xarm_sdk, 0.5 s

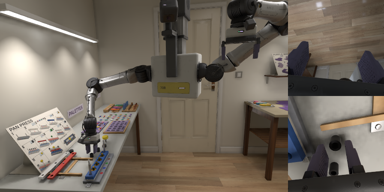R 400 -438 818, 14 6 -99, 36 -93 -1, 34. L 342 336 1347, 0 0 -100, 0 -100 0, 94. Base. Camera 1069 288 1333, -88 -44 -19, -44 90 -5
right.set_servo_cartesian([399.8, -437.6, 817.9, -179.6, -9.1, 20.8])
right.set_gripper_position(307)
left.set_servo_cartesian([341.6, 336.2, 1347.4, -180.0, 0.0, 0.1])
left.set_gripper_position(850)
base.move(0.0, 0.0, 0.0)

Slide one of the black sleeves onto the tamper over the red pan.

right.set_servo_cartesian([399.7, -437.6, 805.9, -179.9, -9.2, 20.9])
left.set_servo_cartesian([341.7, 336.2, 1347.5, -180.0, 0.0, 0.1])
